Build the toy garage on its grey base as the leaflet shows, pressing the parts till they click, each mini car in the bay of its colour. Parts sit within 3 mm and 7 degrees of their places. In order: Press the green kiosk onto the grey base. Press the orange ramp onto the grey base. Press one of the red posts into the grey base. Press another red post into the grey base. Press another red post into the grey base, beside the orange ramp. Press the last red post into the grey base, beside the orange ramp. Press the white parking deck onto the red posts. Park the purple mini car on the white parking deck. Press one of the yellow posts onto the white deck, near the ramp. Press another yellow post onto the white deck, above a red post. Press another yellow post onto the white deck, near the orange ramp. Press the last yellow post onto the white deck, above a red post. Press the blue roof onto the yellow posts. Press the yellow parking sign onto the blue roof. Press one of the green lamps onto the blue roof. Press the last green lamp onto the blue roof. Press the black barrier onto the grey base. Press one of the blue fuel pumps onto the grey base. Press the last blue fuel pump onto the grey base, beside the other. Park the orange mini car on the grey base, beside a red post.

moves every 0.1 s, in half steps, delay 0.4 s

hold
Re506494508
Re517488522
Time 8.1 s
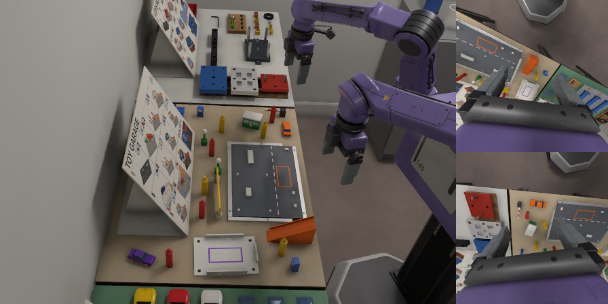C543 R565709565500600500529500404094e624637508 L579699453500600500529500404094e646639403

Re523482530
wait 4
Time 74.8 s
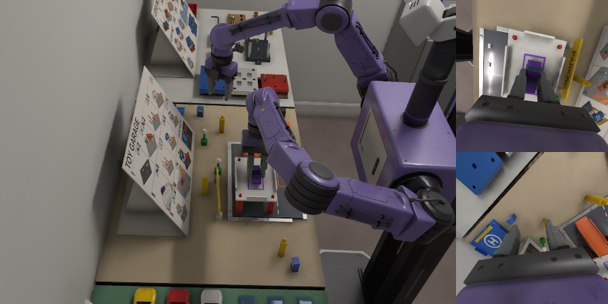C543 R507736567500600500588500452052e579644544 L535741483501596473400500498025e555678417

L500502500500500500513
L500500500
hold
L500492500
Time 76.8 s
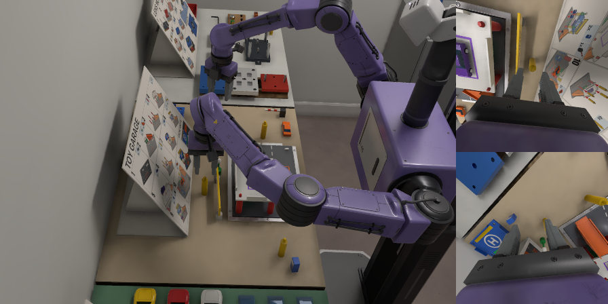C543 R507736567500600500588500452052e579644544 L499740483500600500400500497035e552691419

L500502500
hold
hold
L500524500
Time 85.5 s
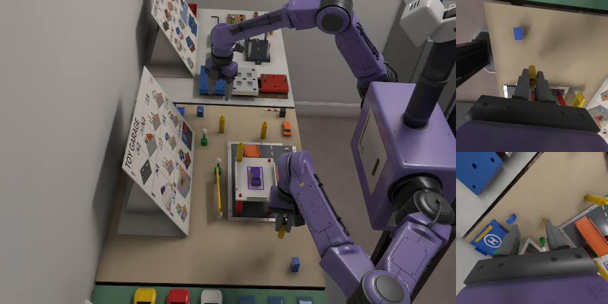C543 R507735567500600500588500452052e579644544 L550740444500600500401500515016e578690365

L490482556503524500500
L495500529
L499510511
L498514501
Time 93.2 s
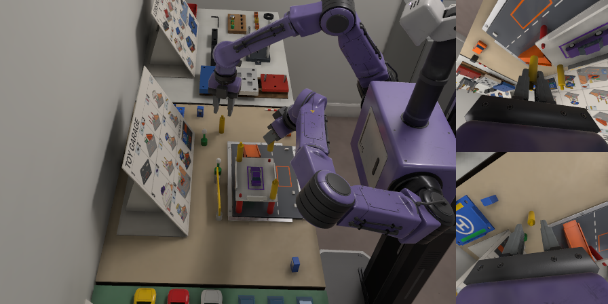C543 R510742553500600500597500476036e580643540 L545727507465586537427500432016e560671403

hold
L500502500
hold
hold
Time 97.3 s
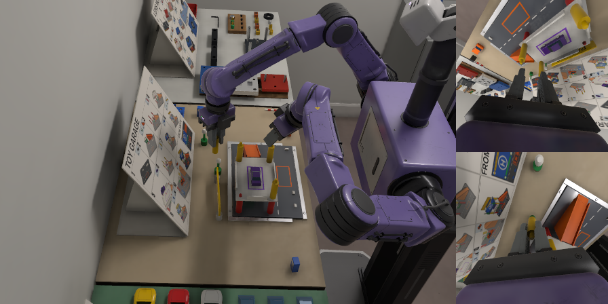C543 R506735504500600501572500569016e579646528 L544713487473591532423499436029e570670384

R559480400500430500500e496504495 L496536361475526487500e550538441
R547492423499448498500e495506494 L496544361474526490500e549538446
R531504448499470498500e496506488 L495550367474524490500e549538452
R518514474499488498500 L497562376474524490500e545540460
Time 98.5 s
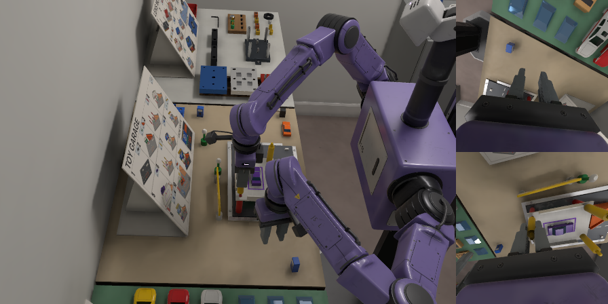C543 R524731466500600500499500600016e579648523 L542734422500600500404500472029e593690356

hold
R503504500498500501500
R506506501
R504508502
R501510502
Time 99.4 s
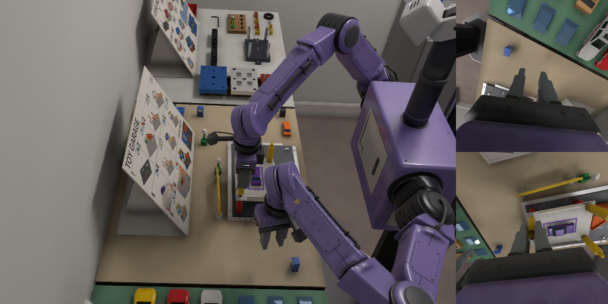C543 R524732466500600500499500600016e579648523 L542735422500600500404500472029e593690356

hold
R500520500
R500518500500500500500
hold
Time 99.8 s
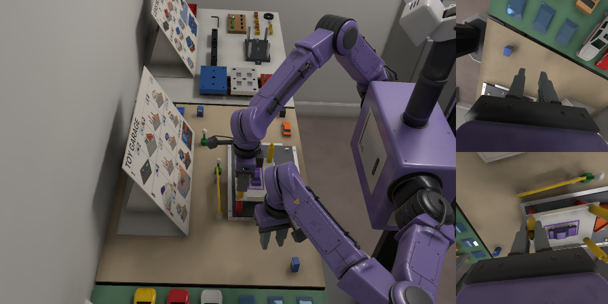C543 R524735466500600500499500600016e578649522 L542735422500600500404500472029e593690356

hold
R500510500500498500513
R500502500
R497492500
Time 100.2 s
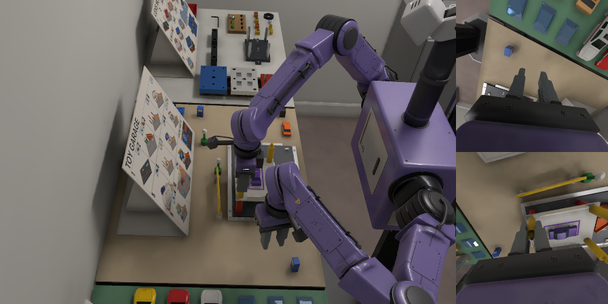C543 R524735466499600500499500600016e578649522 L542735422500600500404500472029e593690356

hold
R503494500
hold
hold
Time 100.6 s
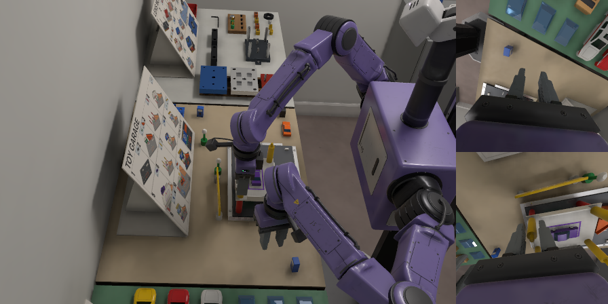C543 R524736466500600500498500600029e578649522 L542736421500600500404500472029e593691356

hold
hold
hold
hold
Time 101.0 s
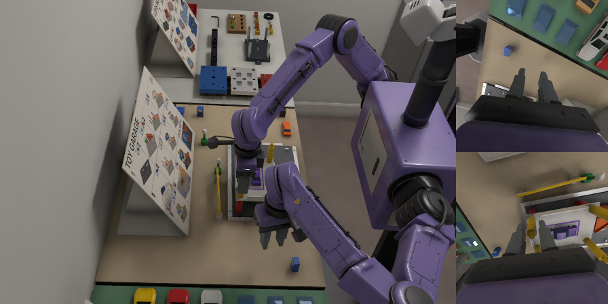C543 R524735466499600500498500600029e579649523 L542735422500600500404500472029e593690356

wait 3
R501496502 L500496500
R501484502e502482499 L500484500e500484500
R500466500e502464499 L500466500e500466500
R500450500e502450499 L501450502e500450500
R503440500e503448500 L501440502e500446500
R503442500e504450502 L501444502e500448500
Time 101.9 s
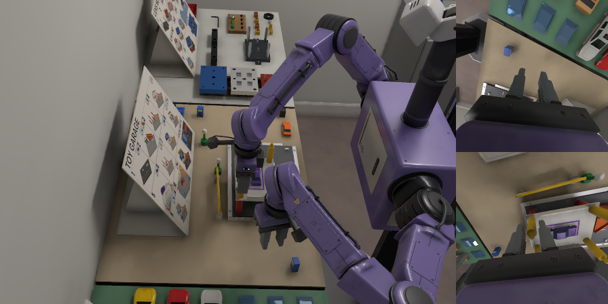C543 R524735466499600500498500600029e579648523 L542735421500600500404500472029e593690356

R500450500e501454502 L500450500e500454500
R500454500e500456500 L500456500e500456500
R500458500e499456498 L500458500e500456500
R500466500e498458497 L500466500e500460500
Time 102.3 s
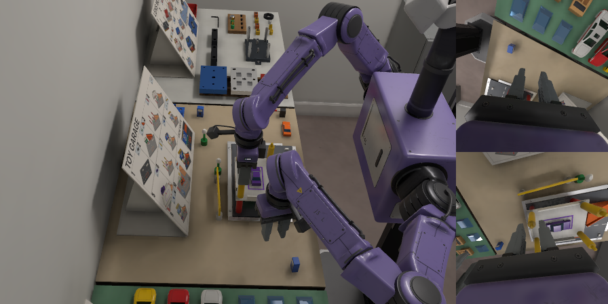C543 R525724466499600500498500600029e579638523 L542724422500600500404500472029e593680356

Re496472498 Le500474500
hold
hold
hold
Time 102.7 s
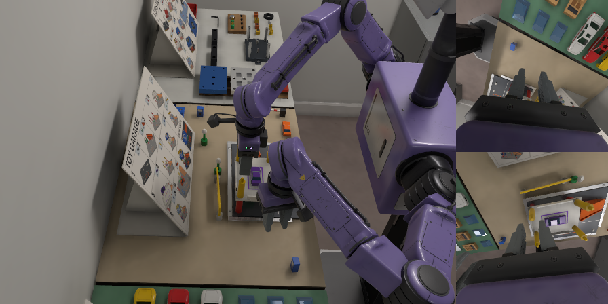C543 R524716466499600500498500600029e579632523 L542717422500600500404500472029e593674356

hold
hold
Re495502506
Re485506517
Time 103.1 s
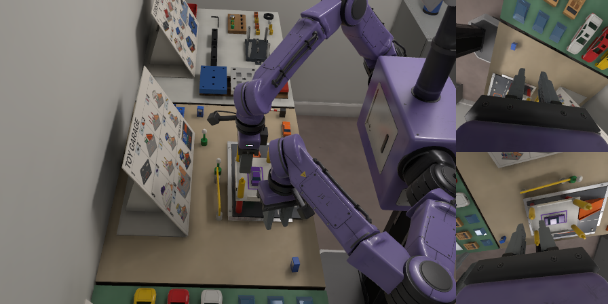C543 R524715466499600500498500600029e579628522 L542716421500600500404500472029e593670356

Re478510524
hold
hold
hold
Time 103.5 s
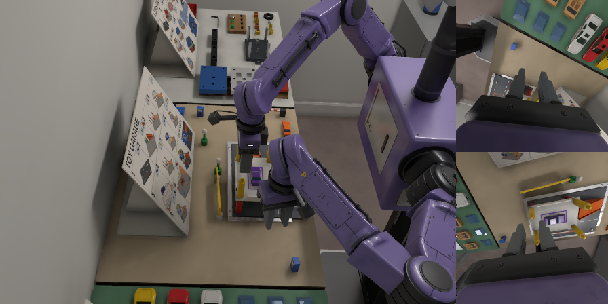C543 R525715466499600500498500600029e579628523 L542716421500600500404500472029e593670356

hold
B506500500
B519500500
B535500501
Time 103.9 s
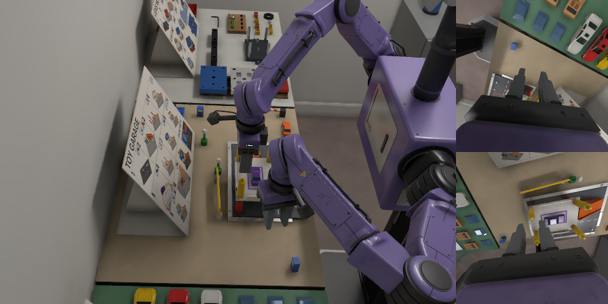C543 R524715466499600500498500600029e576630526 L542716422500600500404500472029e593670356

B546500501
B549500501
L496502501 B545500501
B534500501
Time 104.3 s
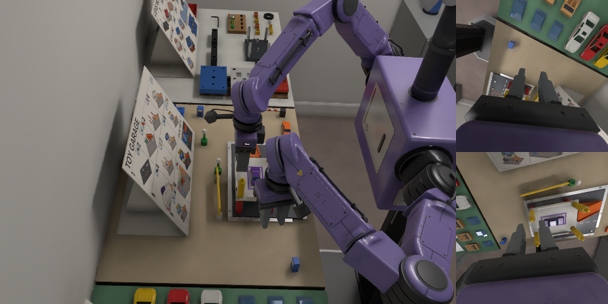C543 R521714467499600500498500600029e573630526 L538715422499600500404499473029e589670356

B518500501
hold
hold
hold
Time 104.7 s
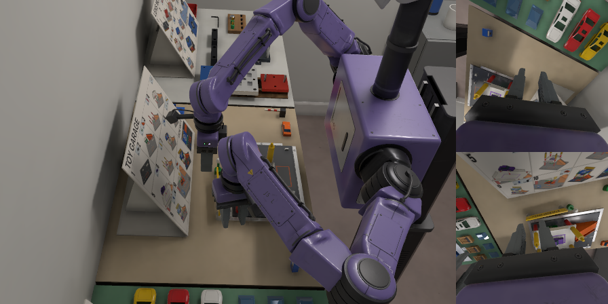C543 R497716466500600500498500600029e549630526 L514716422501600500404501472029e566670356

hold
hold
hold
hold
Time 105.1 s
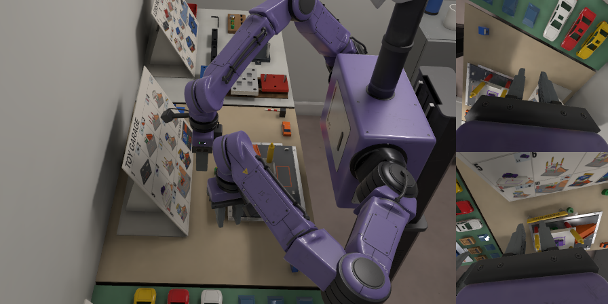C543 R497715466499600500498500600029e548630526 L515715421500600500404500472029e565670356

R502484516500504500500
R499474534500514500495
R497476558500536500500
R497490574500558500500
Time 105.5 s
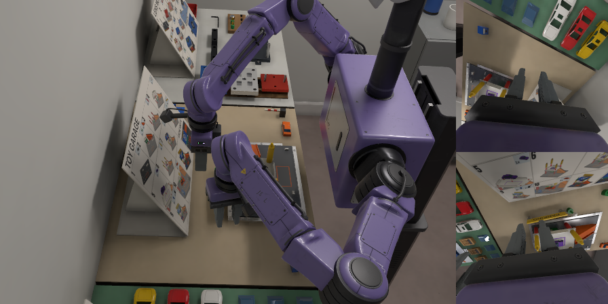C543 R497715466499600500498500600029e548630526 L514716422500600500404500472029e565670356

R497500591500572500500
R496508602500576500500
R494512609500578500500
R491514609499578498497
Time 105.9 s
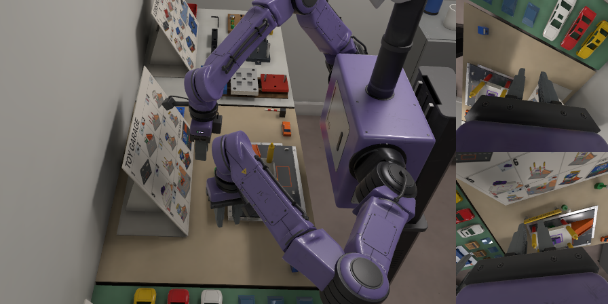C543 R496712474499600500513500599024e550626530 L514716422500600500404500472029e565670356

R487514607500578497500
R483516605502576499500e516490511
R480518604502576499500e509494505
R476520602500578500500
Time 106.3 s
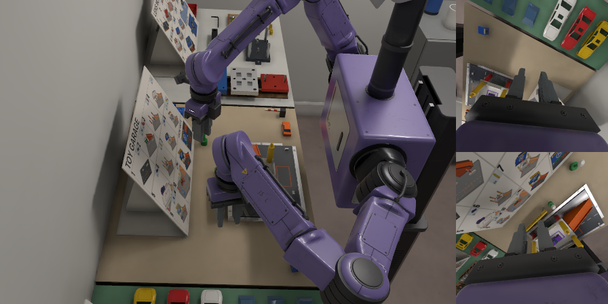C543 R495713493499600499559501580024e556621536 L514716422500600500404500472029e565670356

R473522602500578500500
R470522602502576499500
R466524600502576499500
R462526598503578500500
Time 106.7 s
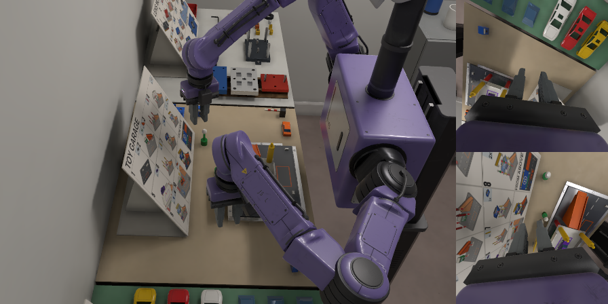C543 R492716513500600499591501541021e559619540 L514716422500600500404500472029e565670356

R461530596501578502500
R458530596501576502500
R454534594500576500500
R452538591500576500500
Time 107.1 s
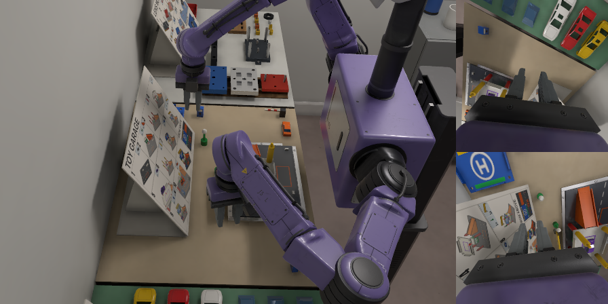C543 R486721532500600499600500491021e557620542 L514716422500600500404500472029e565670356

R447548592500578500500
R441556594501578502500
R437566592501578502500
R435570589501576502500
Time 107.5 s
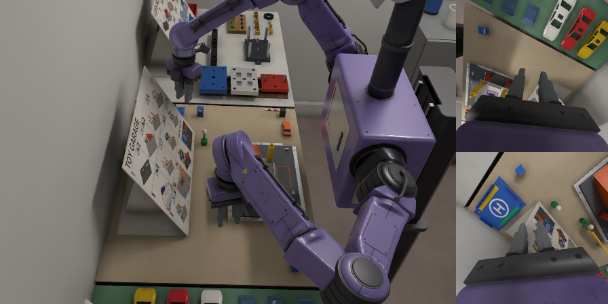C543 R478727550500600500582500443021e549625544 L514716422500600500404500472029e565670356

R439570581500576500500
R447566572501570502500
R461560554500550503500
R473552537500528503500
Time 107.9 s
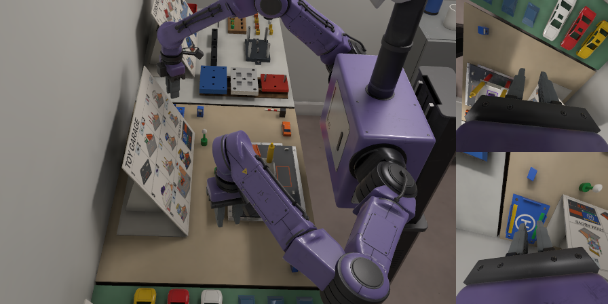C543 R465739570500600500538500407021e535642550 L514716422500600500404500472029e565670356

R484538518
R492524506
R497514500501500502500
R499510498
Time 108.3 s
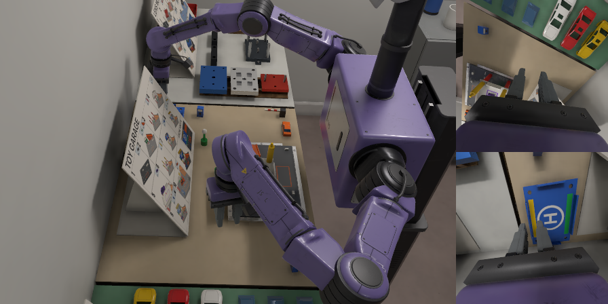C543 R458750580501600500504500400021e529656555 L514716422500600500404500472029e565670356

hold
hold
hold
hold
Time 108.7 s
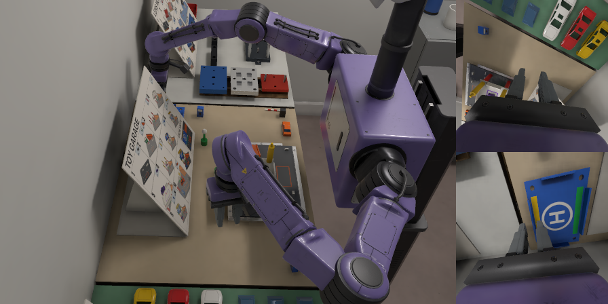C543 R456755582500600500502500400021e527663557 L514716422500600500404500472029e565670356

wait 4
R499512496
R498524494
R498532497
R498530501
R500520500
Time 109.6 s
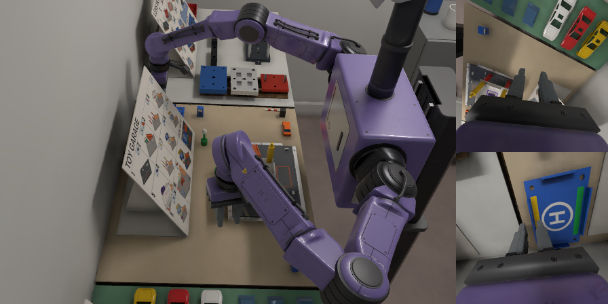C543 R456755582500600500502500400021e527663557 L514716422500600500404500472029e565670356

R502512499500500500479
hold
R500500500
hold
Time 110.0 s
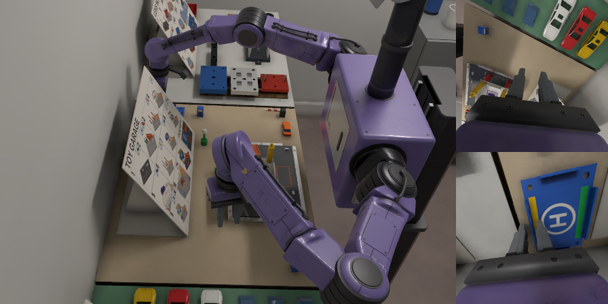C543 R455761581500600500502500400021e526667557 L514716422500600500404500472029e565670356

R498496501
R500472500
R500442500
R502404499e514440492
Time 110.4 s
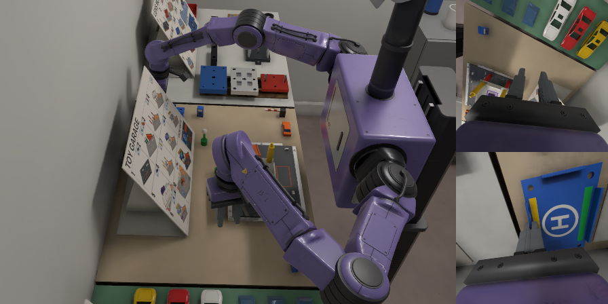C543 R456762581500600500502500400003e526668557 L514716422500600500404500472029e565670356

R503378500e519432492
R502360499e525428493
R501356502499500498500e526436498
R500356500
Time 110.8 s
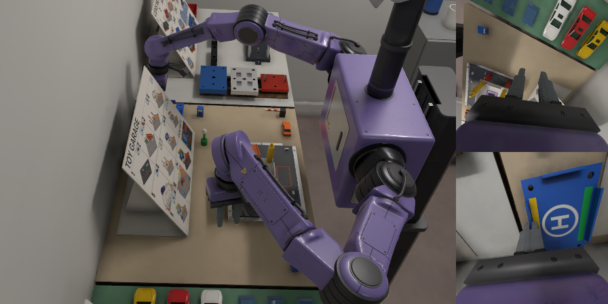C543 R455752581500600500502500400003e527661556 L514716422500600500404500472029e565670356

R500356500
R500356500
R503356498
R512362486499496498500
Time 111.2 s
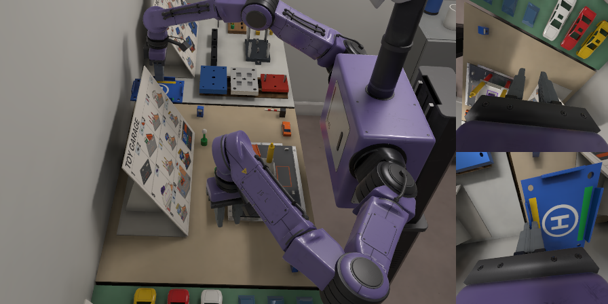C543 R456729581500600500502500400003e531651555 L514716422500600500404500472029e565670356

R523370467500488500500
R542394437500472500500
R561418409500456500500
R574446389499448498500
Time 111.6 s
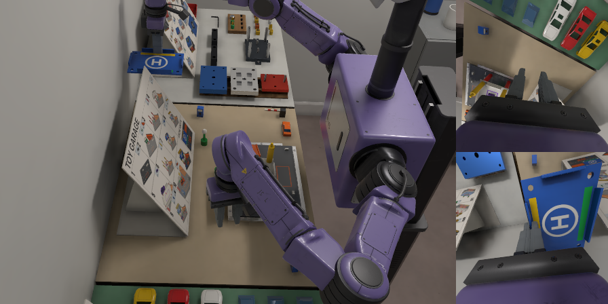C543 R456699580500600500503500400003e537641556 L514716422500600500404500472029e565670356

R579466383499446498500e582428439
R579492383499446498500
R579512383499446498500
R579528383499446498500
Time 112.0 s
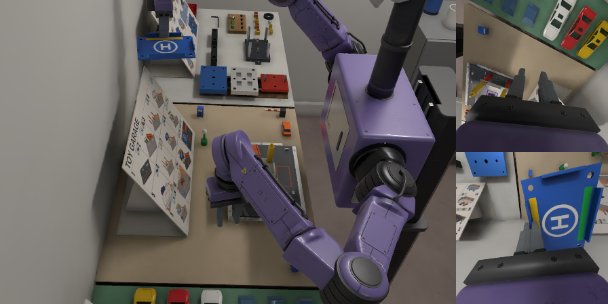C543 R466683566499600500526501404003e549626548 L514716422500600500404500472029e565670356

R579536383499446498500
R577540384500446497500
R577540384500446497500
R577542384499446498500e545484493
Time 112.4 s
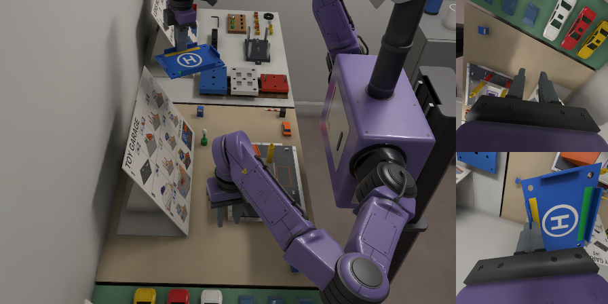C543 R479683546499600500554501416003e560618540 L514716422500600500404500472029e565670356

R577542384499446498500e527486532
R575544385499446498500e506492556
R575548388499448498500e485500562
R574552389497448500500e465510555
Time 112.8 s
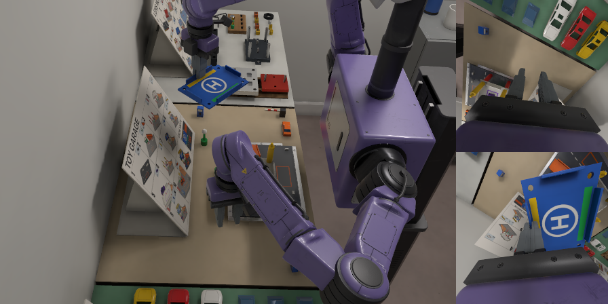C543 R493690525499600501580501440003e573613533 L514716422500600500404500472029e565670356

R572556391497448500500e446518545
R565568398499452498500e431526526
R556578416499460498500e435528495
R537578443496474498500e453524478
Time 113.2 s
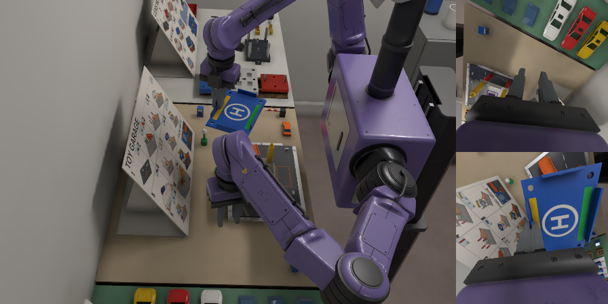C543 R507699504499600501595501470003e576612540 L514716422500600500404500472029e565670356

R521568471e469516473
R507548489e481512482
R502528499e489508489
R501516502e492506493
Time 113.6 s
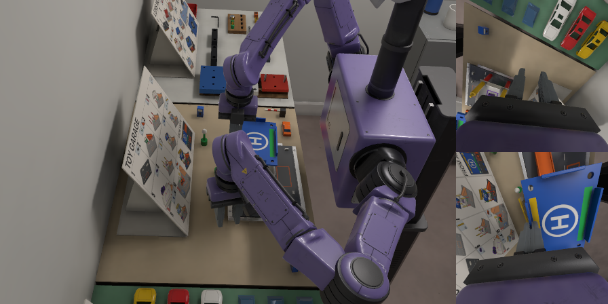C543 R519713486499600501600501499003e565615544 L514716422500600500404500472029e565670356

R501510502e495502496
Re496502498
hold
hold
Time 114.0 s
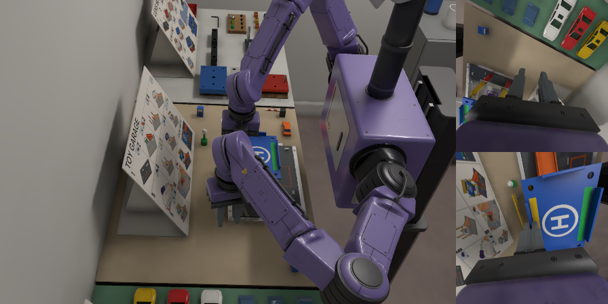C543 R520721484500600500600500502003e561618540 L514716422500600500404500472029e565670356

R502500499502500499500
R503504498500500497500
R503506498500500497500
R503508500
R501510502
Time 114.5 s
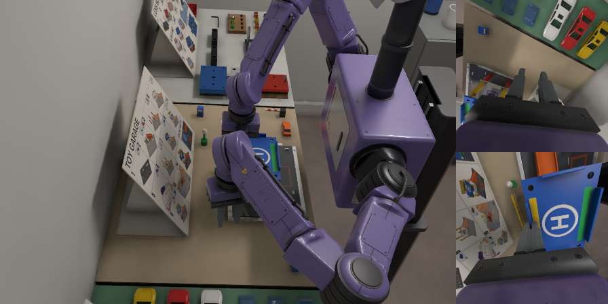C543 R520722484500600500600500502003e560618539 L514716422500600500404500472029e565670356

R501514502
R500514500
R500514500
R500514500
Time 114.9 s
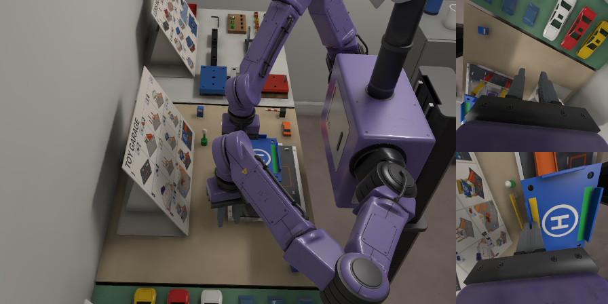C543 R521724483501600500600499502003e559619539 L514716422500600500404500472029e565670356

R500512500
hold
R500502500
hold
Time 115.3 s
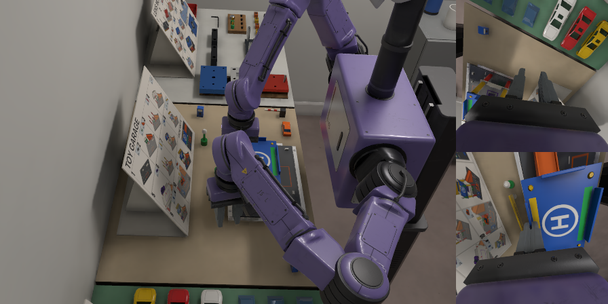C543 R521727483501600500600499502003e558620538 L514716422500600500404500472029e565670356

hold
R500500500500500500513
L500498503
R500498500 L499490521500502500500
R500494503 L496484546500504497497
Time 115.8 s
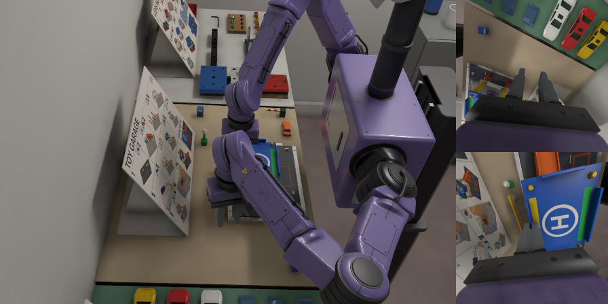C543 R521728483501600500600499502003e558620537 L514716422500600500404500472029e565670356

R496478511 L493504582501508494500
R488462527500502500500 L489532613502512493500e412488563
R473460557500510500500 L488554631502514493500e401506577
R458468586500518500500 L487558637504514492500
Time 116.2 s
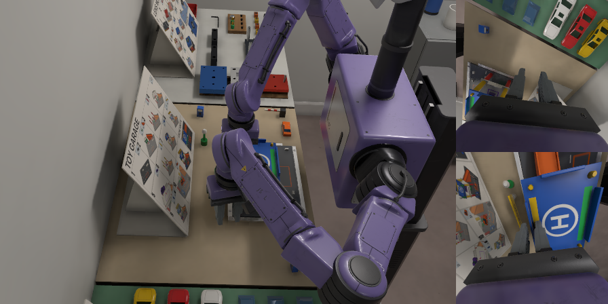C543 R521728483501600500600499502016e558620537 L514715424500600500404500473029e564670356

R446482606500520500500 L489562635504514492500
R443492615502520499500 L488562634504514492500e418522607
R441498617502522499500 L490568630502516493500e428536609
R443500618501522502500 L491572619504514495500e441546607
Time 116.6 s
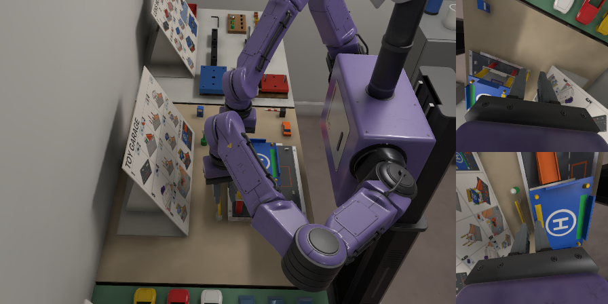C543 R517721490501600500600499498016e560618542 L512720444505600500402505480026e549667367

R441502617501522502500 L494572586503510498500e462548578
R441502617501520502500 L497566551
R441502617503522500500 L499548521
R441502617503522500500 L499532506503500500500
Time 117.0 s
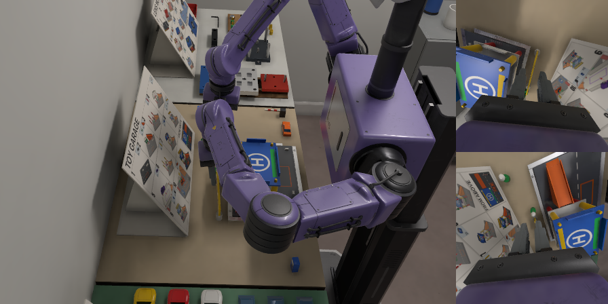C543 R505720514501600499598499482016e561619557 L509734472512599500401512491026e530673393

R441502617501522502500 L500516500
R440502618501520502500 L500510500
R441504617501522502500e482534539 L500506500
R445506609501520502500
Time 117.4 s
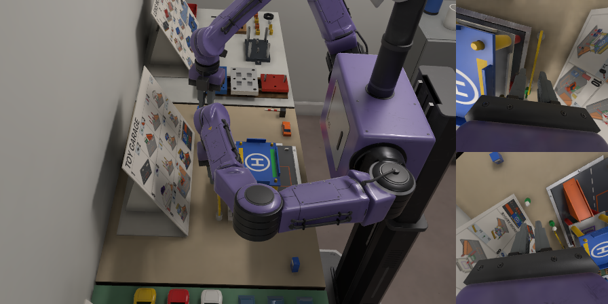C543 R495720534501600499595499470016e560621565 L509744479512599500401512493026e527678399

R456512587501516502500
R468516563503510500500
R481512535503506500500
hold
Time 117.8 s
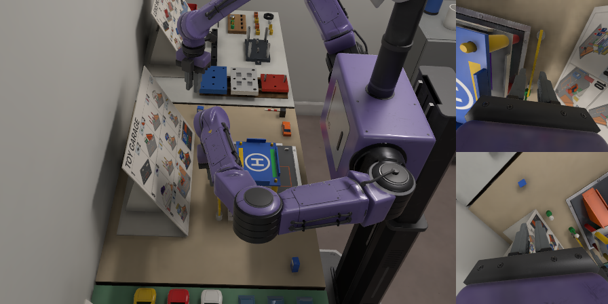C543 R483721558500600499590499456016e557628574 L509746479512599501401512493026e527680399

hold
hold
L502520499
L503540498
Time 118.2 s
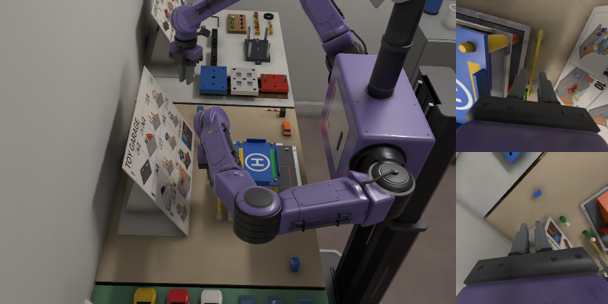C543 R479723567501600500587499451016e554632576 L509746479512599501401512493026e527680399

L505552496500498500500e500530503
L502546499e500528503
R500500500 L502530499e500520503
L500514500500500500473e500510503
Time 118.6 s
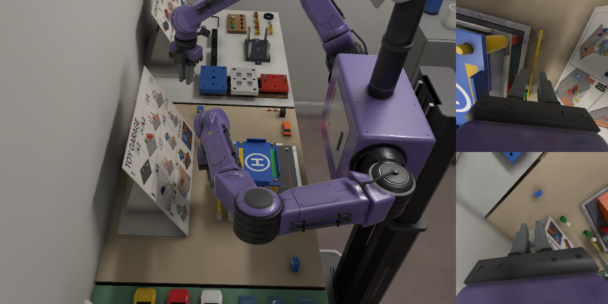C543 R479723567500600500587500451016e554632576 L509748478512599501401512493026e527680399

L500504500
hold
hold
R500498497 L499498498
